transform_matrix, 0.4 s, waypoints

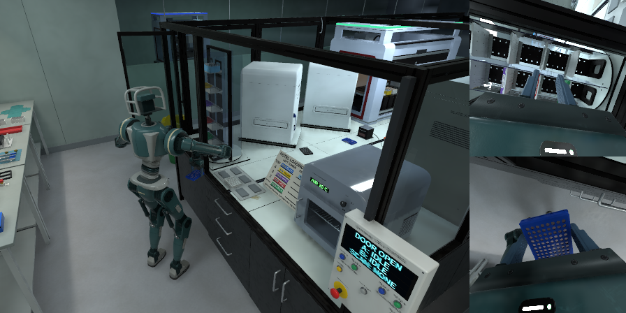R 264 -196 73, -1 0 -100, -10 -99 0, 83. L 400 44 319, 61 -79 1, 1 -1 -100, 34. Base. Camera -1261 -1384 1254, 77 43 -48, 49 -87 0
right matrix: 0.994 -0.105 -0.009 0.264 -0.105 -0.994 0.003 -0.196 -0.009 -0.002 -1.000 0.073; gripper: 0.083
left matrix: -0.791 0.006 0.612 0.400 -0.612 -0.010 -0.791 0.044 0.001 -1.000 0.012 0.319; gripper: 0.034
base: 0.000 0.000 0.000

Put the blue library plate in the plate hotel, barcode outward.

right matrix: 0.981 0.194 -0.012 0.290 0.194 -0.981 0.006 -0.114 -0.011 -0.008 -1.000 0.095; gripper: 0.073
left matrix: -0.855 0.004 0.519 0.351 -0.519 -0.005 -0.855 0.042 -0.001 -1.000 0.006 0.229
